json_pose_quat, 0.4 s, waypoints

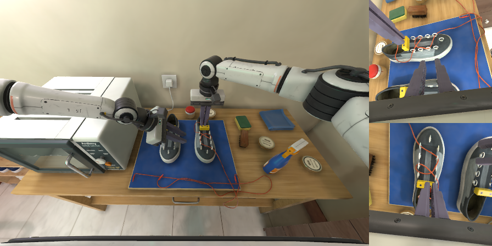R 553 -88 154, -4 0 -100, 1 100 0, 5. L 462 8 158, 18 -62 -76, -98 -6 -18, 22. Base. Head 0 49. Camera 148 0 609, 66 0 -75, 0 -100 0
{"right": {"position": [0.553, -0.088, 0.154], "rotation": [0.021, -0.004, -1.000, 0.000], "gripper": 0.005}, "left": {"position": [0.462, 0.008, 0.158], "rotation": [0.165, 0.661, -0.667, 0.301], "gripper": 0.022}, "base": [0.000, 0.000, 0.000], "head": [0.002, 0.850]}

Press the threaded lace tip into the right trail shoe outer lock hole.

{"right": {"position": [0.553, -0.087, 0.142], "rotation": [0.004, -0.004, -1.000, -0.003], "gripper": 0.000}, "head": [0.000, 0.849]}
